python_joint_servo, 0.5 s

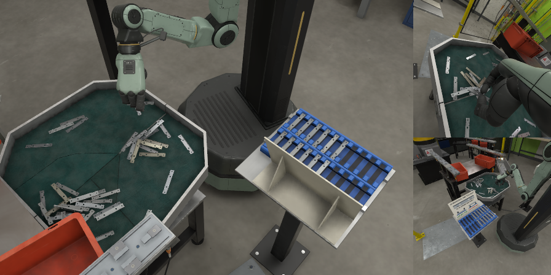R joints -1 -1 126 35 -101 -49, 452 131 88, 2 3 -100, 44 90 3, 0, tips 22 42 128, 25 68 130, 8 54 76, -14 51 68. Torso joints 452. Base. Camera 620 923 1010, -26 -52 -81, -89 45 -1
arm.servo_j([-0.019, -0.025, 2.198, 0.603, -1.771, -0.853])
arm.gripper.move(0.000)
arm.move_thumb(0.022, 0.042, 0.128)
arm.move_index(0.025, 0.068, 0.130)
arm.move_middle(0.008, 0.054, 0.076)
arm.move_ring(-0.014, 0.051, 0.068)
torso.move(0.452)
base.move(0.000, 0.000, 0.000)

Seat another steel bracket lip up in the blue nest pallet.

arm.servo_j([-0.309, -0.116, 2.374, 0.570, -1.793, -0.718])
arm.move_thumb(0.023, 0.047, 0.126)
arm.move_index(0.025, 0.063, 0.128)
